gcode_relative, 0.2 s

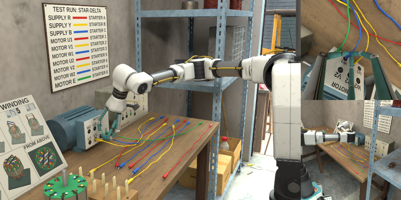R 714 -68 52, 35 -2 -94, -7 100 -5, 5, tips 0 -13 198, 5 4 198, -4 5 198. Base. Camera 74 900 533, 40 -88 -27, -91 -41 -1

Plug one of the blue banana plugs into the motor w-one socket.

G91 G1 X2.4 Y0.4 Z0.8 A0.0 B0.0 C0.0 S23.3
M100 (thumb) 0.0 4.9 -2.6
M100 (index) -5.5 -4.5 -3.9
M100 (middle) 5.8 -4.6 -4.8
